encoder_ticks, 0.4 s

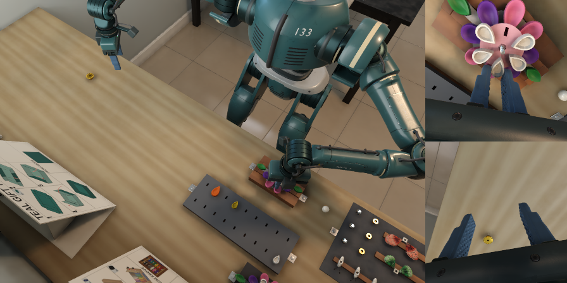R joints 102 91 -98 106 -89 94 -115, 361 -480 158, 1 0 -100, 77 64 1, 62. L joints 69 57 -79 119 76 -89 92, 388 223 66, 1 0 -100, -51 86 -1, 16. Torso joints 369. Base. Camera 806 255 962, -40 -29 -87, -59 81 1
3211,3084,932,3258,1031,3112,743,62,2832,2693,1151,3404,2918,1031,3092,16,369,0,0,2048

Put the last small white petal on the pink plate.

3211,3084,932,3258,1031,3112,743,62,2838,2694,1157,3405,2926,1023,3091,31,369,0,0,2048
